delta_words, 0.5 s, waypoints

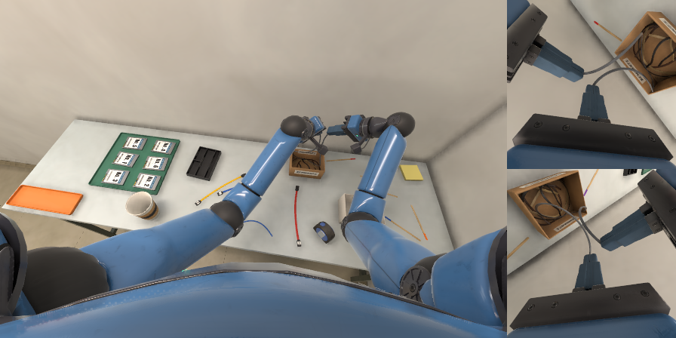R 296 591 521, -55 67 50, -73 -68 10, 0. L 243 591 519, 56 64 52, -70 71 -12, 0. Base. Camera 1596, 0 86 51, 100 0 0

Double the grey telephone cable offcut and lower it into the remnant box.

R right 16 down 58 near 21 tipnear 9 ccw 1 tipleft 7 L right 15 down 58 near 27 tipnear 9 ccw 11 tipright 6 B500500500
